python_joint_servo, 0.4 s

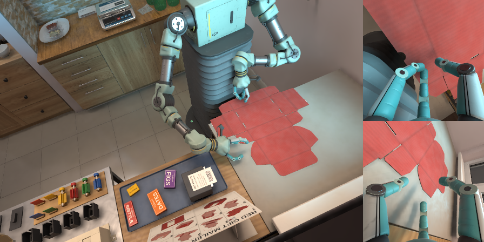R joints 35 36 -40 69 125 -69 -1, 562 -170 835, 24 83 -51, 90 1 44, 71, tips 0 -43 146, 38 22 147, -38 22 146. L joints 41 19 -91 132 77 -135 -28, 284 24 810, 27 -6 -96, 96 0 27, 17, tips 0 35 147, 6 -2 147, -7 -3 148. Torso joints 424. Base. Camera 934 -501 1802, -56 12 -82, 41 90 -16
right.servo_j([0.604, 0.635, -0.695, 1.209, 2.189, -1.209, -0.009])
right.gripper.move(0.071)
right.move_thumb(0.000, -0.043, 0.146)
right.move_index(0.038, 0.022, 0.147)
right.move_middle(-0.038, 0.022, 0.146)
left.servo_j([0.724, 0.333, -1.595, 2.302, 1.341, -2.362, -0.490])
left.gripper.move(0.017)
left.move_thumb(0.000, 0.035, 0.147)
left.move_index(0.006, -0.002, 0.147)
left.move_middle(-0.007, -0.003, 0.148)
torso.move(0.424)
base.move(0.000, 0.000, 0.000)

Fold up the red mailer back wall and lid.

right.servo_j([0.596, 0.622, -0.688, 1.180, 2.198, -1.208, -0.029])
right.gripper.move(0.072)
right.move_thumb(0.000, -0.044, 0.146)
left.servo_j([0.659, 0.348, -1.587, 2.246, 1.204, -2.265, -0.615])
left.gripper.move(0.000)
left.move_thumb(0.000, 0.027, 0.147)
left.move_index(0.004, -0.002, 0.147)
left.move_middle(-0.004, -0.002, 0.147)
